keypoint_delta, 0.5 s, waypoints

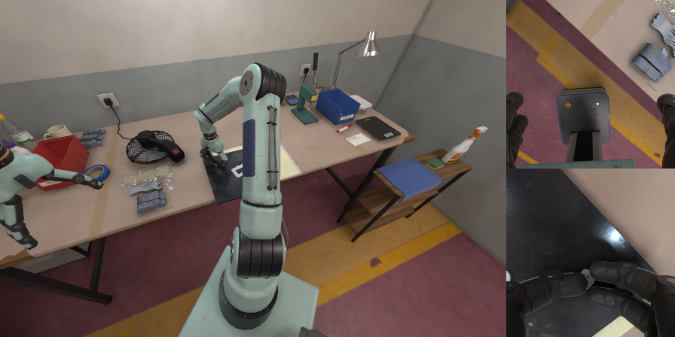R -191 693 666, 0 100 0, -90 0 45, 1, tips 0 -15 157, 15 8 160, -15 8 160. L -503 437 252, 0 100 0, 41 0 91, 152, tips 0 92 177, 15 -91 178, -15 -91 178. Camera 704, 0 74 67, 100 0 0

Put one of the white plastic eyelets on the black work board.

R500501500504499498496500502t500498500i500502500m500502500 L500500500
